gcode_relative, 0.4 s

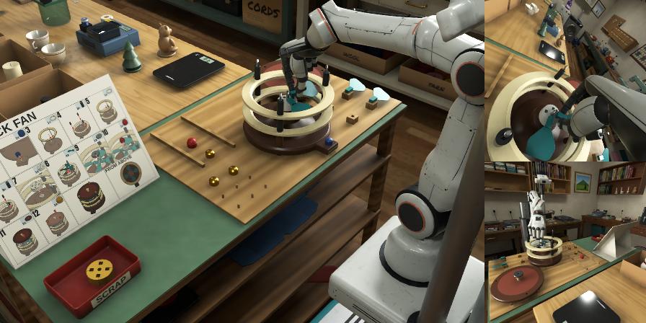R 554 -123 140, 1 -7 -100, 92 -40 4, 0, tips 18 51 176, 24 82 177, 9 64 90, -14 60 80, -31 59 73. Base. Camera -240 860 883, 56 -54 -62, -71 -70 -3

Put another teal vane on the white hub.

G91 G1 X-0.3 Y-0.3 Z-8.8 A0.0 B0.0 C0.0 S0.0
